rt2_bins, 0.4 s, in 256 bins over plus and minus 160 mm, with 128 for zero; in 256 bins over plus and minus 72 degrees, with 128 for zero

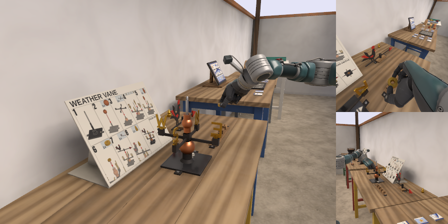R 631 -26 184, 41 30 -86, 60 -80 1, 14, tips 18 26 107, 17 66 109, 6 45 64, -10 42 57, -22 41 52. Base. Camera 121 753 429, 69 -66 -28, -70 -72 -2

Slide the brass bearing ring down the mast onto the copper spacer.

0 131 192 167 128 128 142 255 128 130 127 129 126 127 128 128 128 128 128 128 128 128 128 128 128 128
